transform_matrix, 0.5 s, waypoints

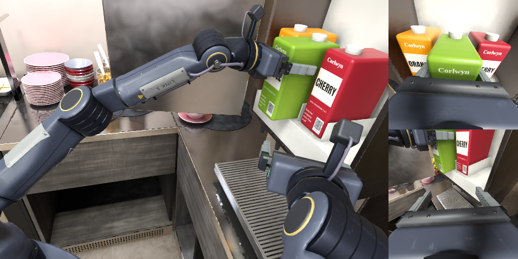R 380 -374 414, 94 19 -29, 20 -98 0, 110. L 621 -300 499, 71 -69 -14, -70 -71 0, 88. Camera -23 -356 688, 75 36 -56, 48 -87 8
right matrix: 0.284 0.200 0.938 0.380 0.059 -0.980 0.191 -0.374 0.957 0.001 -0.290 0.414; gripper: 0.110
left matrix: 0.101 -0.700 0.707 0.621 -0.098 -0.714 -0.693 -0.300 0.990 0.001 -0.140 0.499; gripper: 0.088

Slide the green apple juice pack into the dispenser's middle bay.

right matrix: 0.285 0.200 0.938 0.381 0.058 -0.980 0.191 -0.375 0.957 0.000 -0.290 0.414
left matrix: 0.103 -0.699 0.708 0.581 -0.103 -0.715 -0.691 -0.259 0.989 -0.002 -0.146 0.493; gripper: 0.094
